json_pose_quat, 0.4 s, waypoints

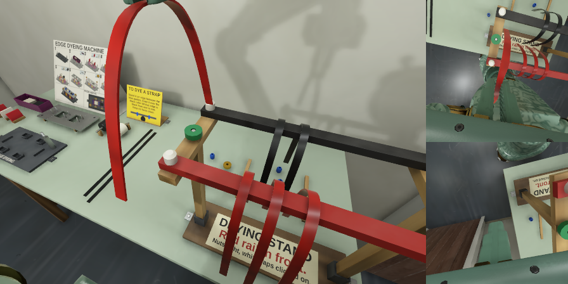R 324 -300 1161, 1 -1 -100, 1 100 -1, 0. L 306 145 1329, 4 -5 -100, -2 -100 5, 10. Base. Head 22 43. Camera 158 31 1339, 67 27 -69, 37 -93 0
{"right": {"position": [0.324, -0.300, 1.161], "rotation": [0.005, 0.006, 1.000, -0.005], "gripper": 0.000}, "left": {"position": [0.306, 0.145, 1.329], "rotation": [0.027, 0.999, -0.007, 0.022], "gripper": 0.010}, "base": [0.000, 0.000, 0.000], "head": [0.381, 0.757]}

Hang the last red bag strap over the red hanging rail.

{"left": {"position": [0.295, 0.084, 1.264], "rotation": [0.004, 1.000, -0.007, 0.005], "gripper": 0.000}}
